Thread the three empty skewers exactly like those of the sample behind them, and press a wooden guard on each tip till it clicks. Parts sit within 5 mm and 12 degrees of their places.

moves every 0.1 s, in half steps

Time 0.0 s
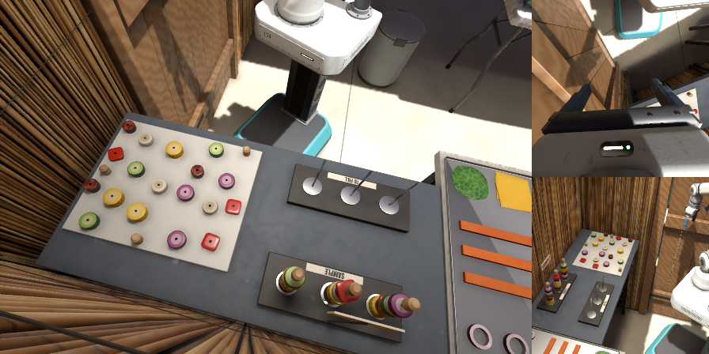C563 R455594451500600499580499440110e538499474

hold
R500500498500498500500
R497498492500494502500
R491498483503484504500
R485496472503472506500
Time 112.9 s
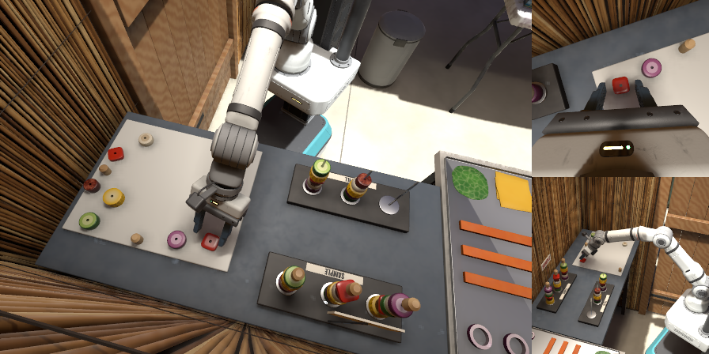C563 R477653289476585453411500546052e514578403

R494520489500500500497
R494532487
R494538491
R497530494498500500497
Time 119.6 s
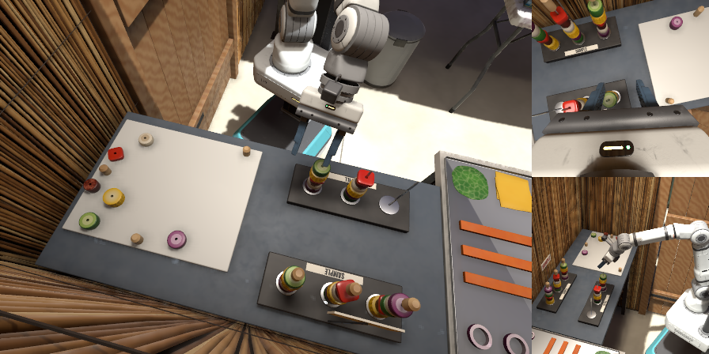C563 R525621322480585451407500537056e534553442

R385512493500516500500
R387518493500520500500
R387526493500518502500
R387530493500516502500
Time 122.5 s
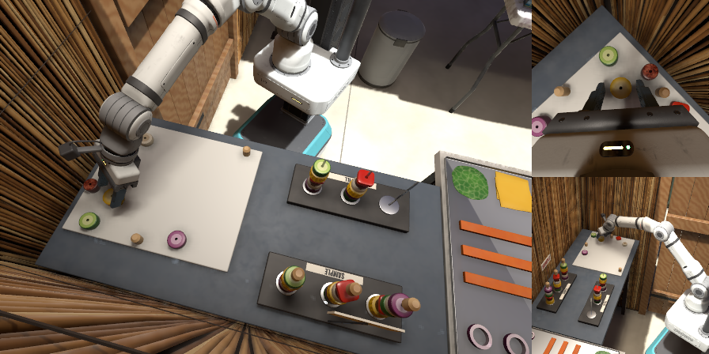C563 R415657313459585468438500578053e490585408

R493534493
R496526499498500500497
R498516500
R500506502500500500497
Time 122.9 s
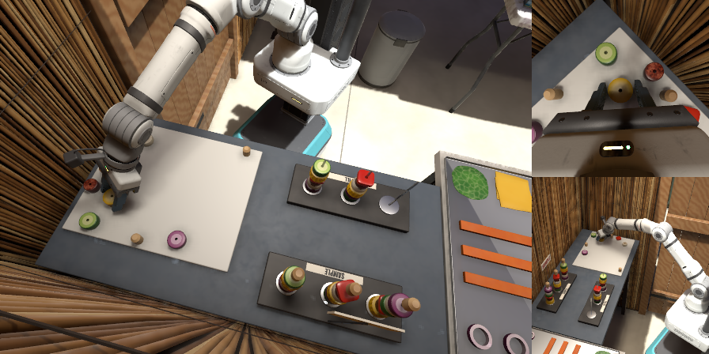C563 R414662313458585467438500578047e489587407

hold
R500500500500500500497
R500500500
R500500500500500500497
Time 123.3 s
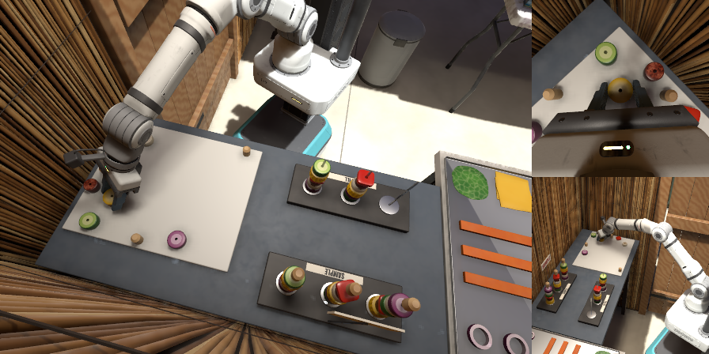C563 R414662313458585467438500578043e489587407

hold
R502496502500500500497
R505484507
R513466514
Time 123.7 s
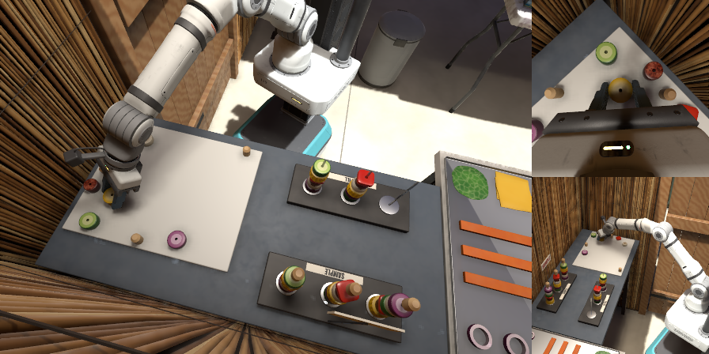C563 R415660313458585467438500578042e489587407

R526444522
R545434527500498500497
R572440518500494500500
R595456508500488500500
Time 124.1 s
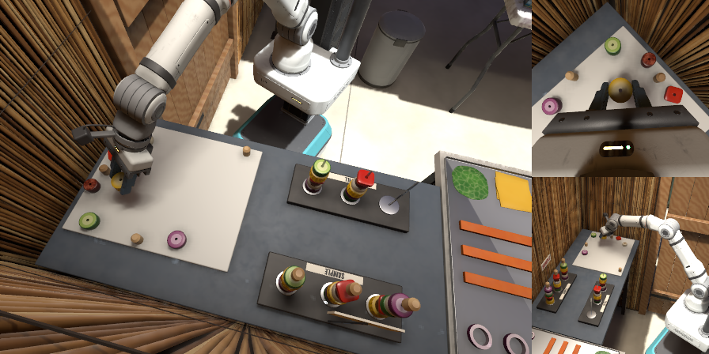C563 R426649317459585466436500577041e496577413

R609470498500486500500
R615474495500486500500
R617476495502488500500
R617476495502488500500
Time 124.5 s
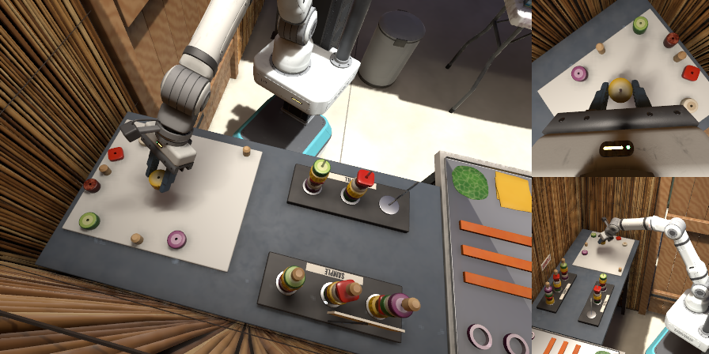C563 R449644317462585463429499570041e507568419

R615476495500486498500
R615476495500486498500
R615478495500486498500
R617476495500488500500
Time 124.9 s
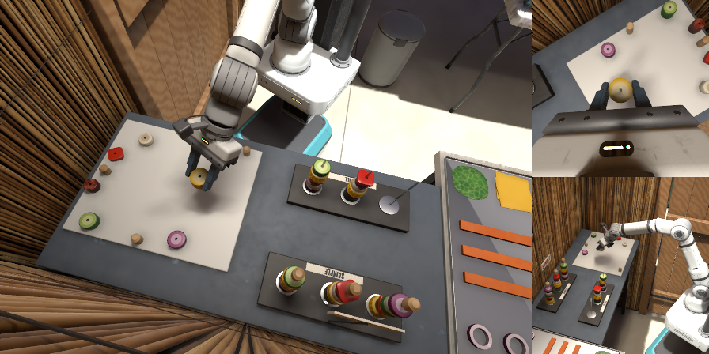C563 R469639316466585459423500564041e517562424

R615476495500488500500
R615476495500486500500
R615478495500486498500
R615476495500486498500
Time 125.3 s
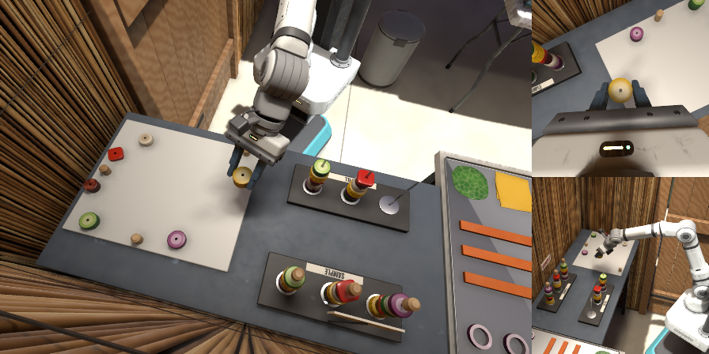C563 R493635315469585456418500557041e525559429

R617476495502486500500
R617476495502486500500
R617476495500488500500
R615476495500488498500
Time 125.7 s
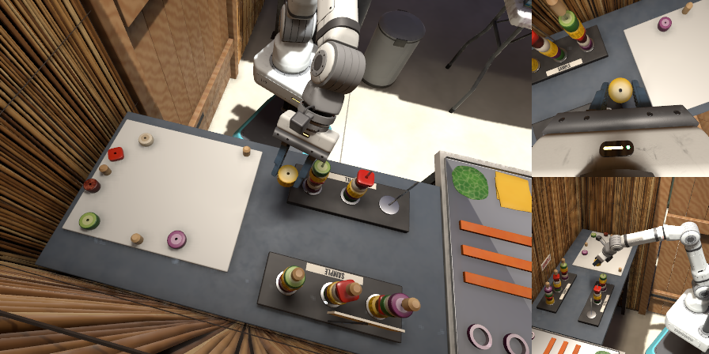C563 R516630314474585454413499549041e533557431

R614476493500486498500
R615476495500486498500
R615478495500486500500
R615478495500486500500
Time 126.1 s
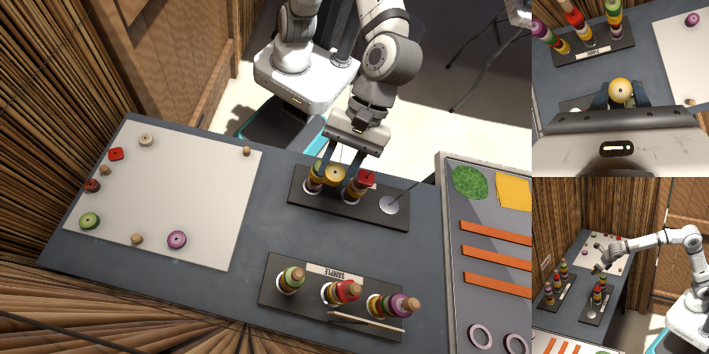C563 R543625313479585451408500540041e539557432

R617480495500484500500
R617482495500482500500
R617488496500484498500
R615494497500488498500
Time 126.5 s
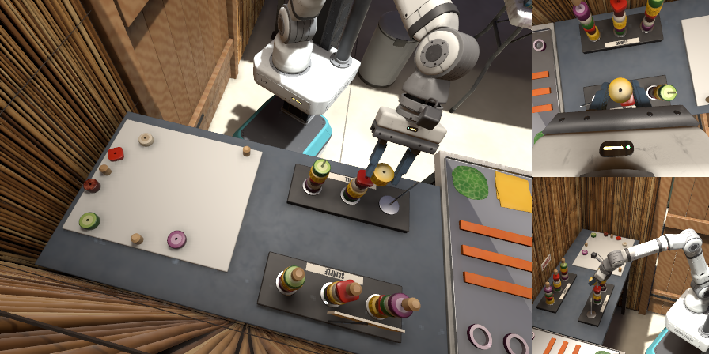C563 R566621312484585449404500529041e546559430

R611502497500490500500
R601508497500492500500
R575510500500494500500
R549508500500496498500
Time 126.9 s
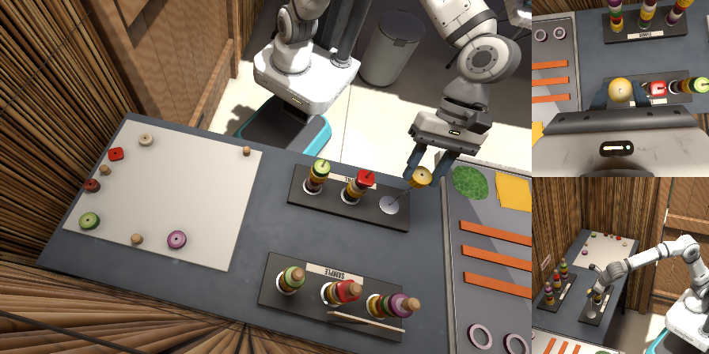C563 R584623312486585449403499525041e553562427

R522504500
hold
R500498500500498500500
hold
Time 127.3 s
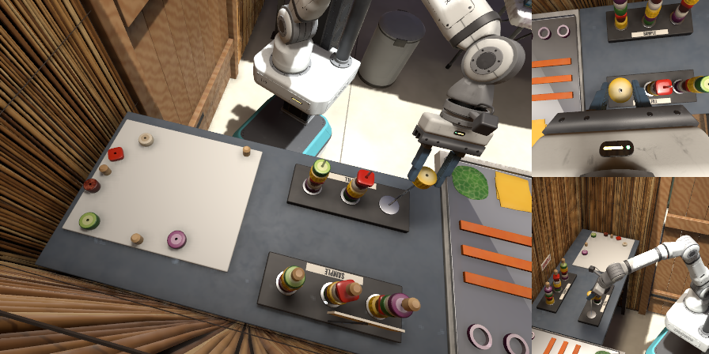C563 R586623312488585449403500523041e554563426

hold
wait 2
R500506500
R500512500
R500518500
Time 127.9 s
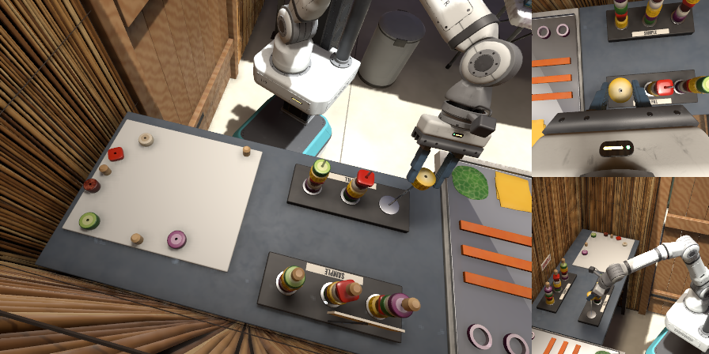C563 R586625312488585449403500523041e554563426

R500522500
R500534500
R500548500
R500568500
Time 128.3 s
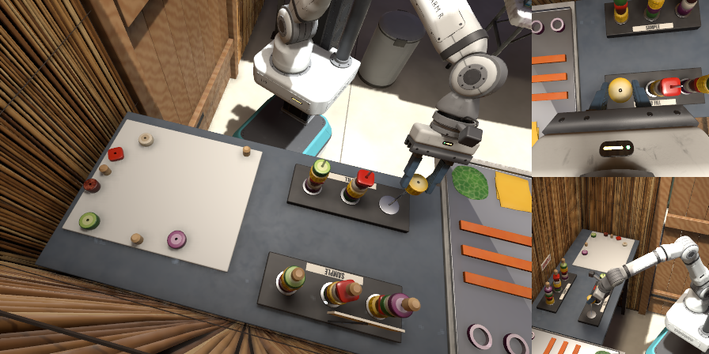C563 R586633312488585449403500523041e555563425

R500584500
R500594500
R500592502
R500578502
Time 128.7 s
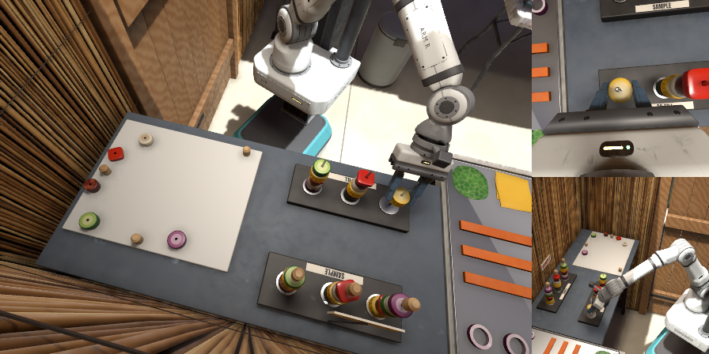C563 R586651312488585449403500523041e557566421

R500562500
R500542500
R500526500500500500513
hold
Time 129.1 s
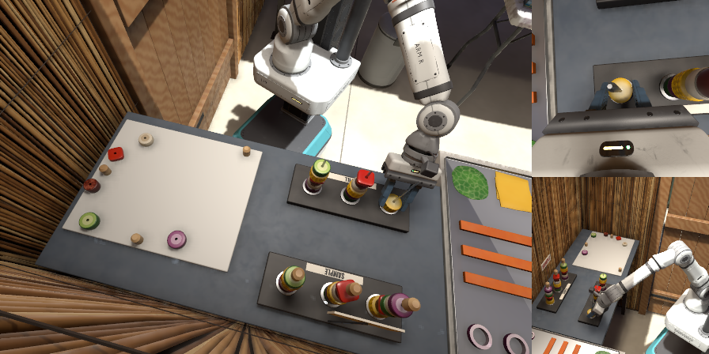C563 R586659312487585449403500523046e558568418

hold
R500500500
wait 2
R502488514
R507474527
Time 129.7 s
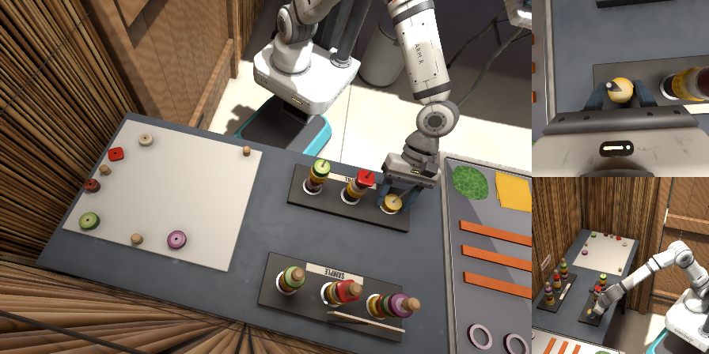C563 R586659313487585449403500523054e558568419

R510454547
R508444558500500500491
R487438555500504500500
R461438543500506500500
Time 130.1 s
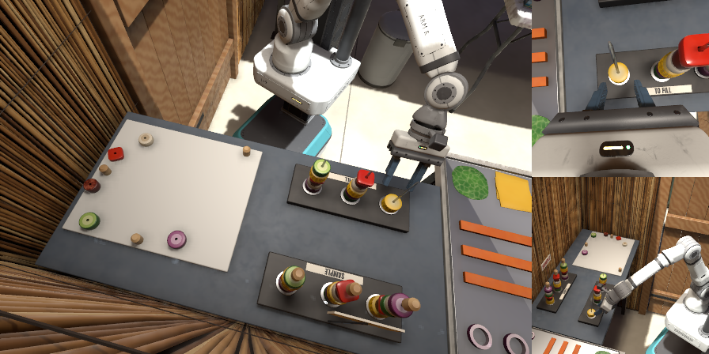C563 R587648323487585448403500524045e555561429

R432438530500510500500
R415436524500512500500
R407436524500512500500
R402436521502512500500
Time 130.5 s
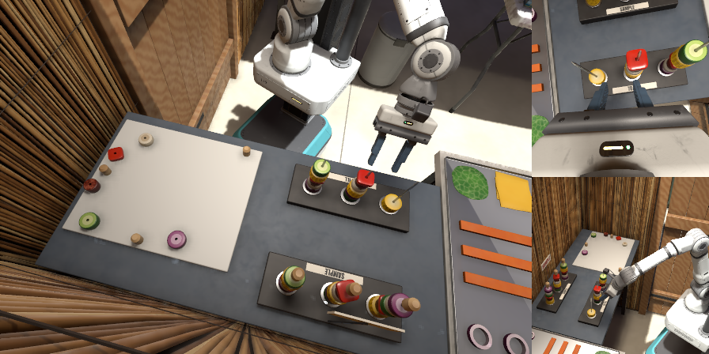C563 R574637328484585449405500530045e547555439

R400442521502512500500
R397448517500512502500
R393458514500512502500
R388468511500512502500
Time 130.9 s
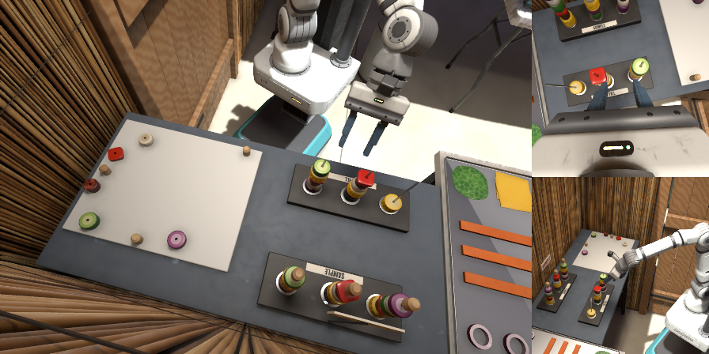C563 R551625332480585451408500539045e539552448

R386482507500514500500
R383492504500516500500
R384504499500516500500
R384512495500516502500
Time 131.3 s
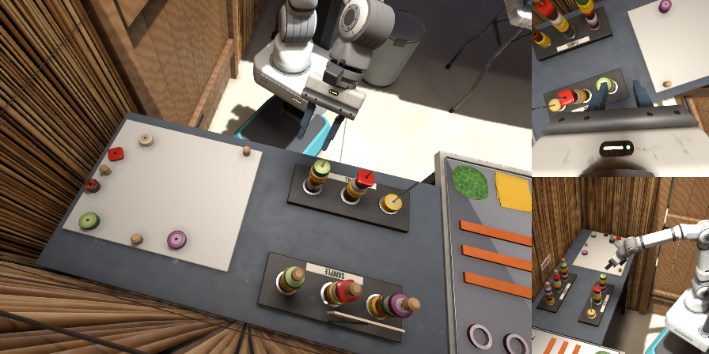C563 R530623333476585453412501547045e535551450

R385520493500514502500
R387526491500512502500
R387528491500512500500
R387528491500514500500
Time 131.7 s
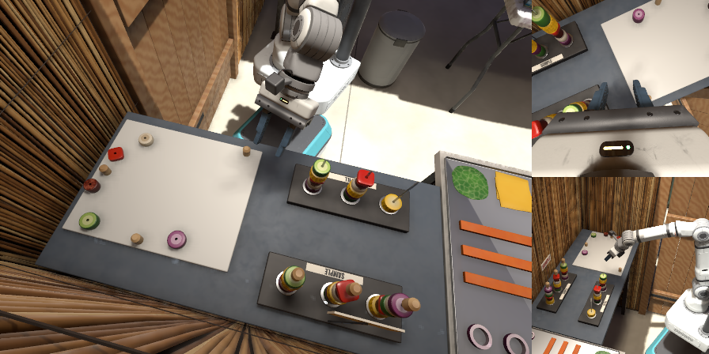C563 R504628331471585456417500555045e530552446

R387528491500514500500
R389528490500512502500
R389526490498512502500
R387528493498512502500
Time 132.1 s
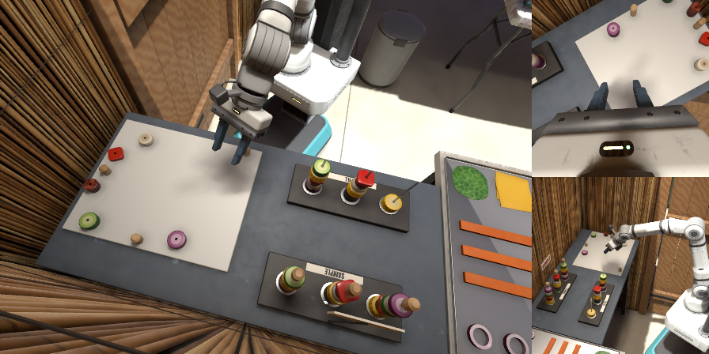C563 R484633329468585459421500562045e524555438

R387528493500512500500
R387528493500514500500
R387526491500514502500
R387526491500512502500
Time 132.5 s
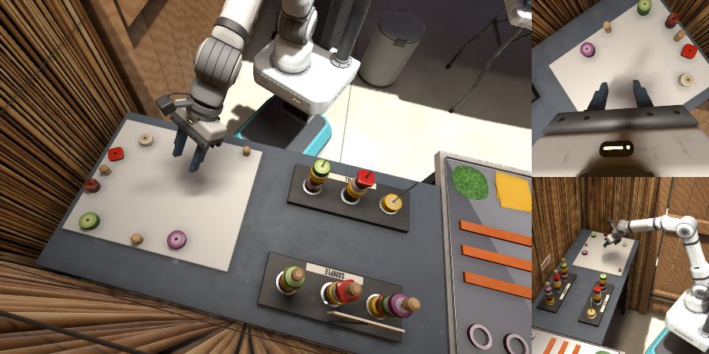C563 R461639327464585462427500569045e515560430

R389526490500512500500
R389528492498512500500
R387528493498512502500
R387528491500512502500
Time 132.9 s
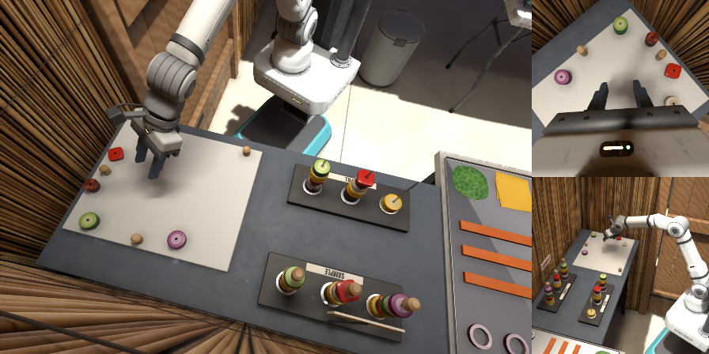C563 R435645325460585465434500575045e503567422

R387526491500514500500
R389528492500514500500
R393524494500512502500
R405524492500510502500
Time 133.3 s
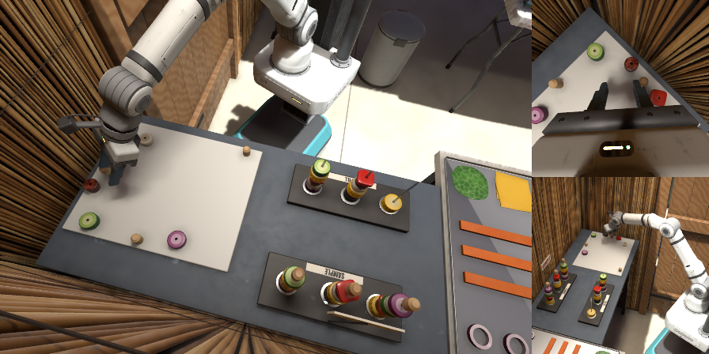C563 R413651323458585469441500581045e491579414

R428518494498508500500
R453510496
R478502500500502502500
hold
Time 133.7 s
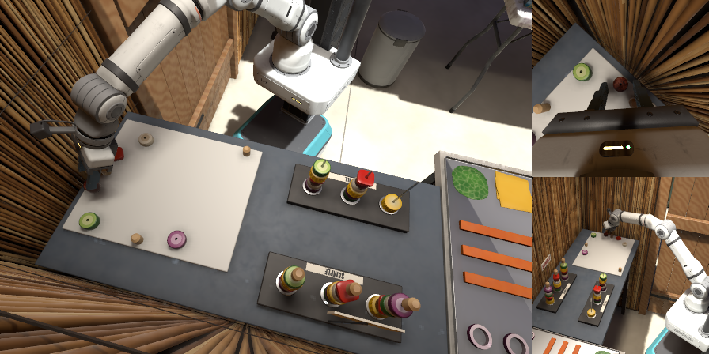C563 R402653322456585471444500583045e484586411

hold
hold
R500500500
R497506496
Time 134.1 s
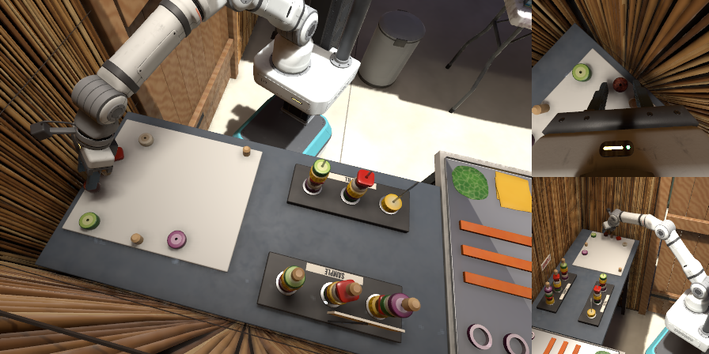C563 R402653322456585471444499583045e484586411

R491514493
R487526492500500500497
R488536492
R493536493
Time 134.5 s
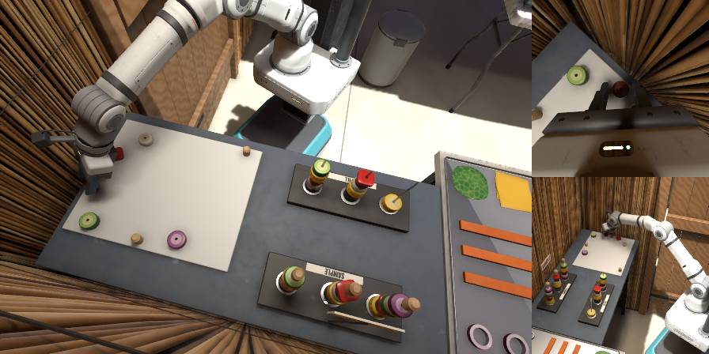C563 R399659320456585471444499583042e482590409

R497528496498500500497
R500514500
R500506502500500500497
hold
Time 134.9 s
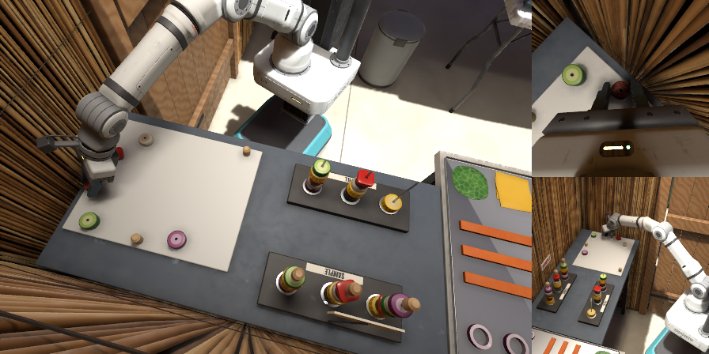C563 R399662320456585471444500583036e482591408

R500500500500500500497
hold
R502496502500500500497
R505484507
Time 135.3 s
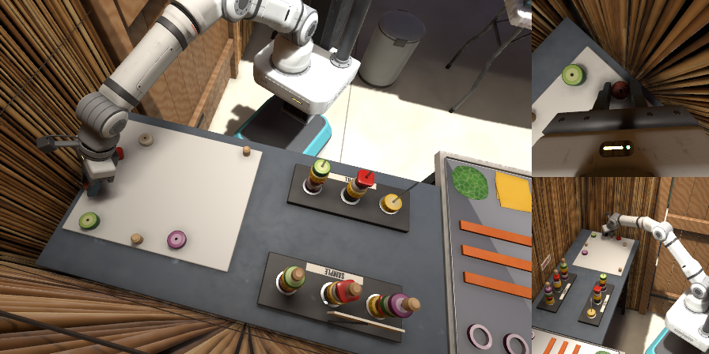C563 R399662320456585471444500583033e482591409

R514468514
R530444521
R548432522
R575438514500494500500
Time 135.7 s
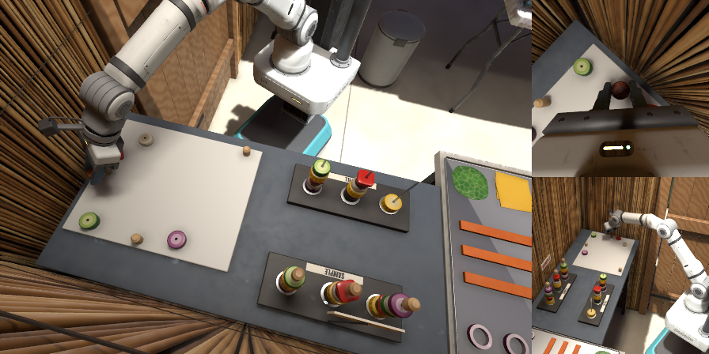C563 R407651324456585470444500583032e487583413

R596458504500488500500
R611472496500486500500
R616476493500486500500
R618478490502486498500
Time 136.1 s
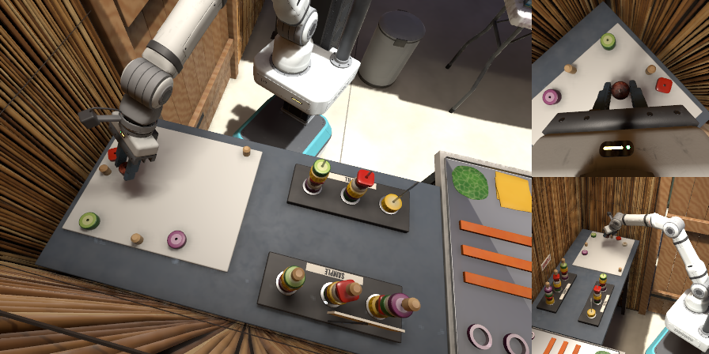C563 R429645323459584466436500577032e499571419

R618478488502486498500
R616478489500486498500
R618478490500486500500
R618478490500486500500
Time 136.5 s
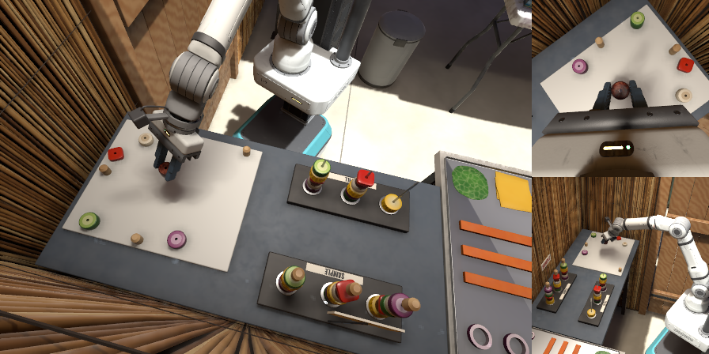C563 R453641321462585462429500570032e510564424

R618480490500486500500
R616480491500486498500
R616478491500486498500
R616478491500486500500
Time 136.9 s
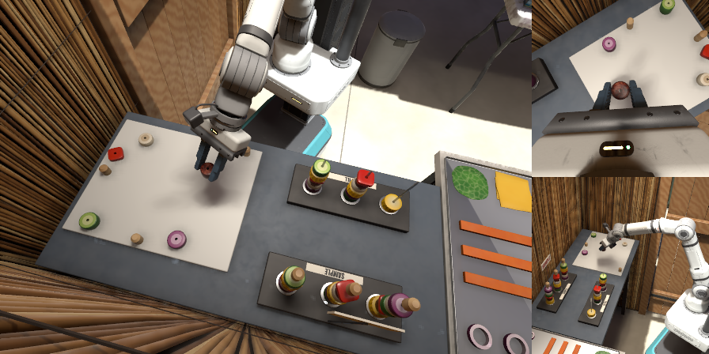C563 R476636320466585459423500563032e519559429

R618478490500486500500
R618478490502486500500
R616478491502486498500
R616478491500486498500
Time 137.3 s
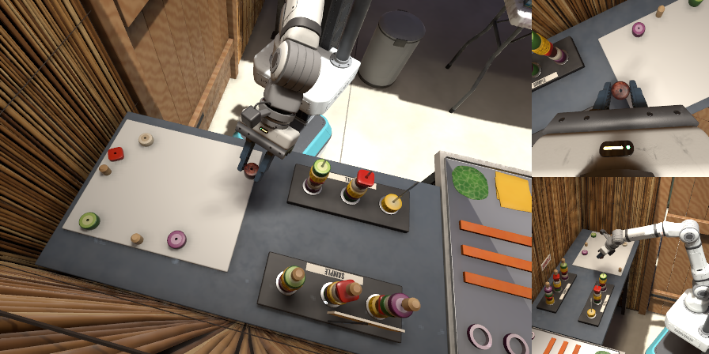C563 R497632318470585457417499556032e527557432

R616478491500486498500
R618478490500486500500
R618480488500486500500
R618478490500486500500
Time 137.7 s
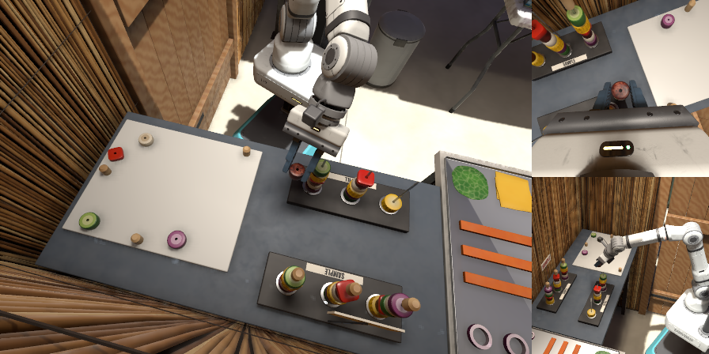C563 R524628316475585453412500547032e534556434

R616478491500486498500
R616480491500486498500
R616480491500486500500
R618480490500482500500
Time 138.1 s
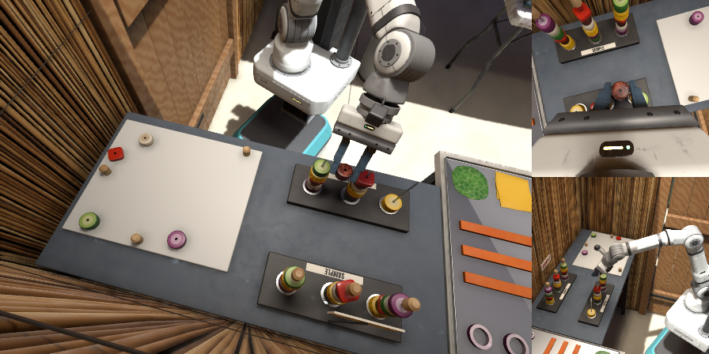C563 R545624314479585451408500540032e540557433

R620482490500480500500
R618488490500482498500
R618498492500488498500
R612504493500492498500
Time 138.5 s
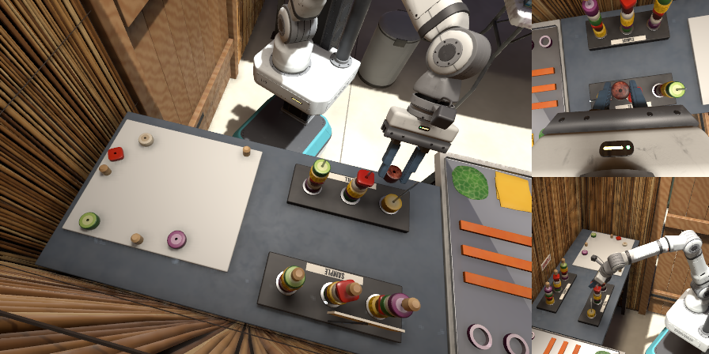C563 R572622313485585449404500528032e548559430

R603510495500492500500
R576510495500492500500
R550508498500494500500
R522504500
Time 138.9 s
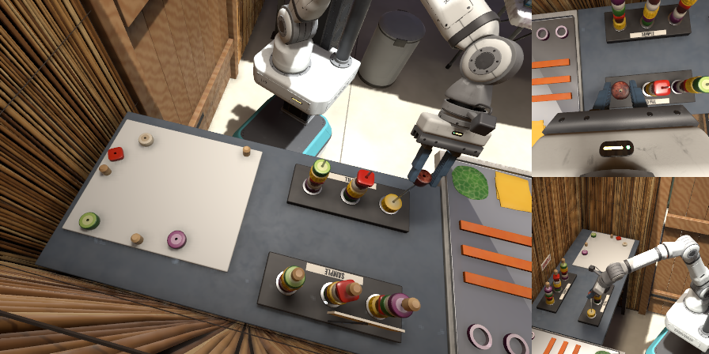C563 R586624312487585449403500524032e554562426

R508502501
R500498500
hold
hold
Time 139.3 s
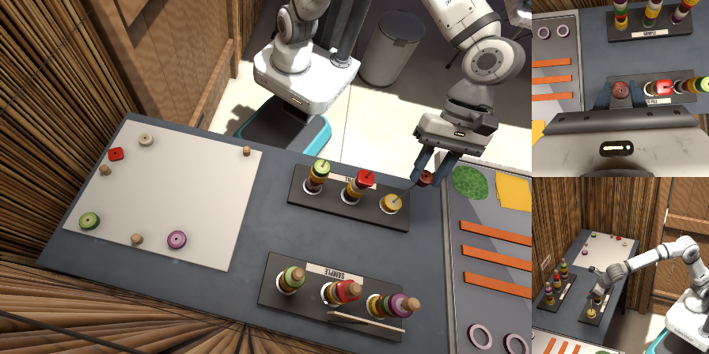C563 R587624312487585449403500524032e555563426

R498504500
R498510500
R498518500
R500526500
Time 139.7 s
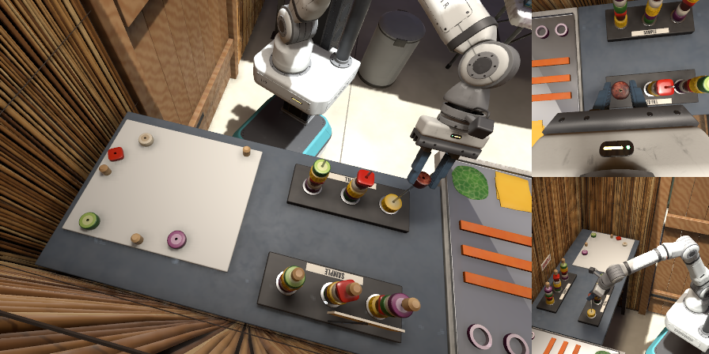C563 R586626312487585449403500524032e555563426

R500540500
R502558500
R500580500
R500594500
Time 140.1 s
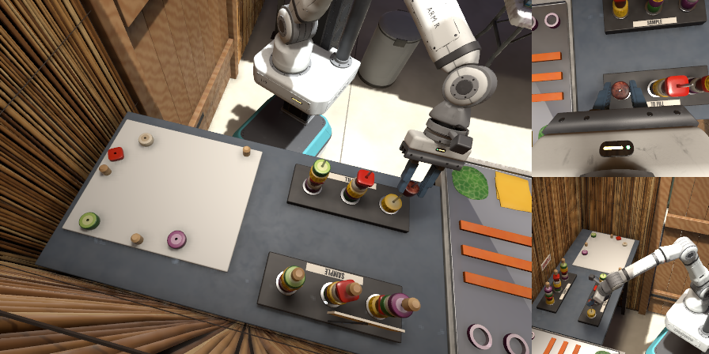C563 R586639312487585449403500524032e555564424

R500588500
R500574500
R500550500
R500530500500498500511
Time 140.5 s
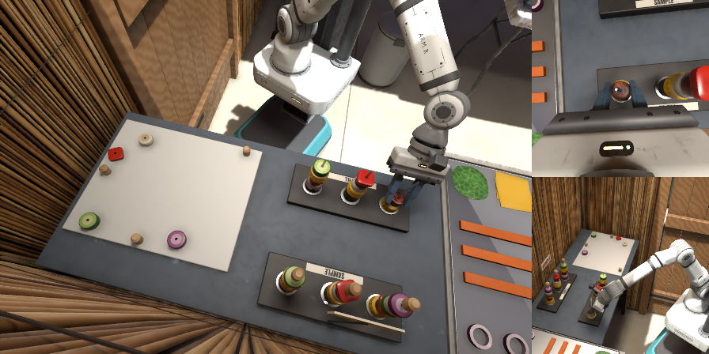C563 R586653312487585449403500524033e557567420

R500512500
hold
hold
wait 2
R502488514
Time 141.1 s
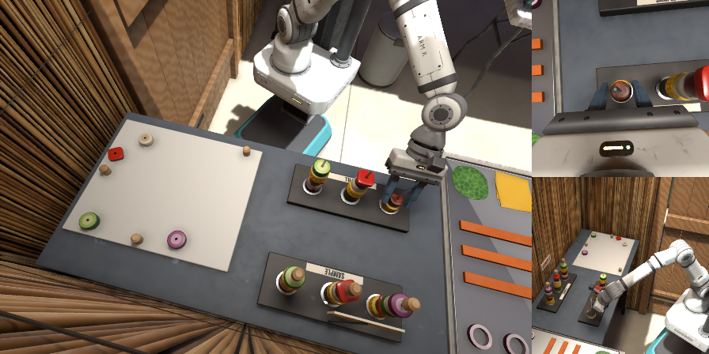C563 R586654312487585449403500523044e557567420

R507474529
R510454549
R508446559500502500509
R484454560500504500500
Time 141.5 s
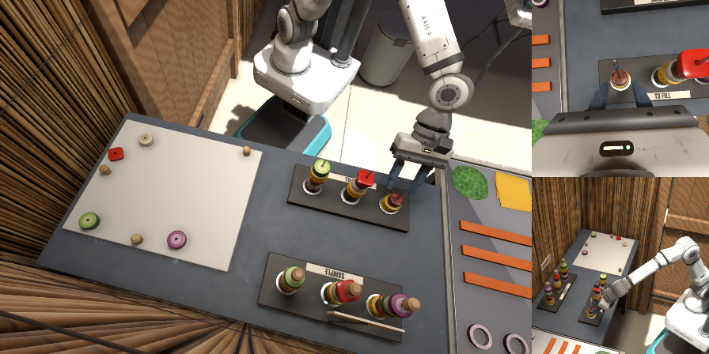C563 R588646320487585448403500523045e556562428

R454472550500508500500
R420490544500512500500
R399496541500516500500
R387500541500516500500
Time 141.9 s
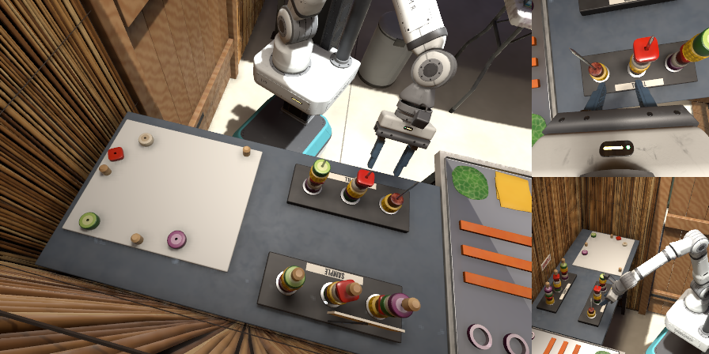C563 R574643330484585449405500531053e548556438

R383500540502516500500
R384502536502514500500
R384502532500514500500
R381504526500514500500
